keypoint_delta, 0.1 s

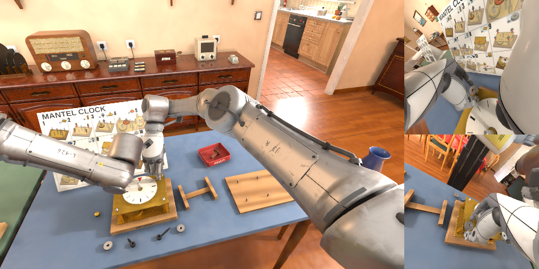R -150 538 476, -1 100 -4, -1 -4 -100, 19, tips 15 26 134, 16 76 135, 7 47 80, -11 44 71. L -286 539 437, -3 100 2, 90 3 -44, 17, tips 15 -28 133, 16 -76 135, 7 -47 79, -11 -43 71. Base. Camera 637, 0 61 79, 100 0 0

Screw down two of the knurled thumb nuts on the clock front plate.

R500500500502500496502501505t500504500i500497500m500500500r500500500 L501500500502501497494500501t500500501i500502500m500500500r500500500 B500500500
